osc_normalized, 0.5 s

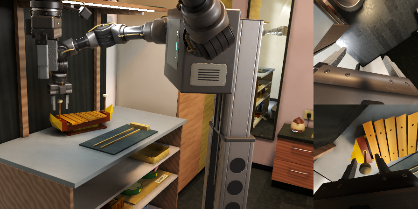R 606 -480 144, 1 0 -100, -88 -48 -1, 53. L 497 393 467, 0 0 -100, 0 100 0, 110. Base. Camera 350 1194 588, -14 -96 -24, -99 13 5

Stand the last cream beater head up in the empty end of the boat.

[-0.154, 0.264, 0.176, 0.000, 0.000, 0.000, -0.45, 0.000, 0.000, 0.000, 0.000, 0.000, 0.000, -1.00, 0.000, 0.000, 0.000]
